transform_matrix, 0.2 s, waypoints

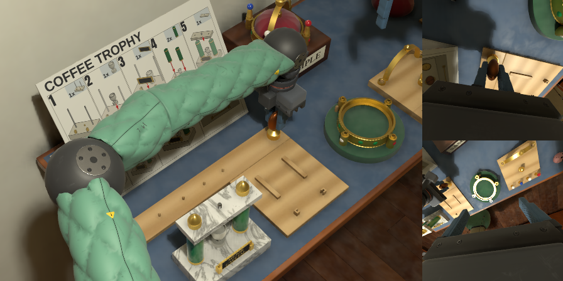R 743 -494 1096, 0 0 -100, 0 -100 0, 110. L 792 -249 846, 0 0 -100, -97 -26 0, 23. Camera 17 292 1935, 56 -28 -78, -44 -90 0
right matrix: 1.000 0.000 -0.002 0.743 0.000 -1.000 0.000 -0.494 -0.002 0.000 -1.000 1.096; gripper: 0.110
left matrix: 0.262 -0.965 0.000 0.792 -0.965 -0.262 0.001 -0.249 -0.001 0.000 -1.000 0.846; gripper: 0.023

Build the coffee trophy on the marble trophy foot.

right matrix: 1.000 0.000 -0.001 0.743 0.000 -1.000 0.000 -0.494 -0.001 0.000 -1.000 1.096
left matrix: 0.253 -0.967 -0.003 0.790 -0.967 -0.253 0.001 -0.246 -0.002 0.003 -1.000 0.866; gripper: 0.000
